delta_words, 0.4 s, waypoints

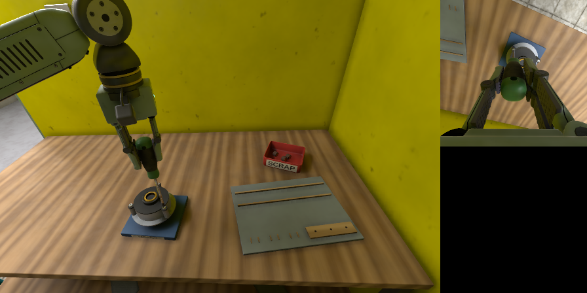R -168 261 347, 0 100 0, -96 0 -29, 31. Base. Camera 511, -3 58 81, 100 6 0

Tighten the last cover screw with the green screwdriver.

R left 1 up 1 near 1 ccw 54 close 9 B500500500
